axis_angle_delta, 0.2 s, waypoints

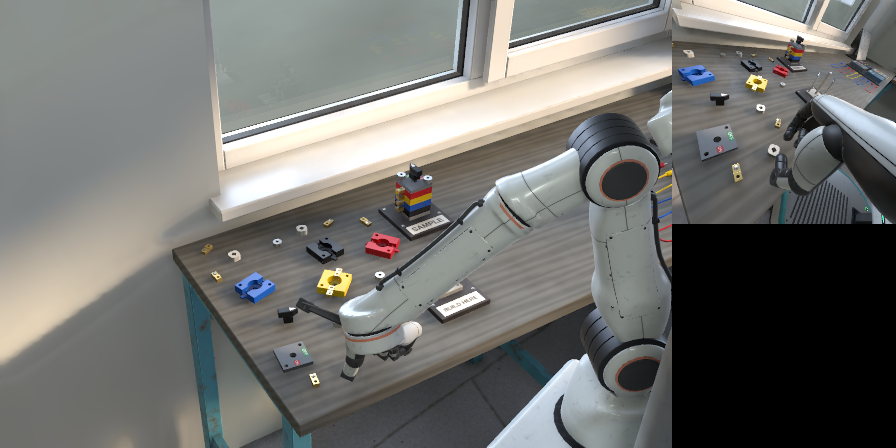R 458 173 28, 24 3 -97, 26 -96 4, 15, tips 24 41 155, 25 93 156, 9 62 105, -14 57 94, -30 55 85. Base. Camera -245 1021 1128, 54 -60 -59, -74 -67 0

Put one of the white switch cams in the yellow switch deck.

position: 0.6 0.2 -0.6; rotation: -0.10 0.03 -0.99 0.5; gripper: 1.5; thumb: 0.0 -0.1 0.0; index: 0.0 0.0 0.0; middle: 0.0 0.0 0.0; ring: 0.0 0.0 0.0; little: 0.0 0.0 0.0
